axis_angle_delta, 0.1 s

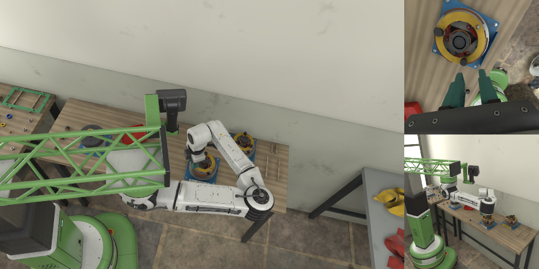R 543 207 132, -2 -1 -100, 24 -97 0, 28. Base. Camera 373 -378 1313, 16 52 -84, 98 -15 10

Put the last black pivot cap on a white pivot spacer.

position: -5.1 0.3 -0.1; rotation: -0.09 0.24 0.97 10.4
base: 0.0 0.0 0.0
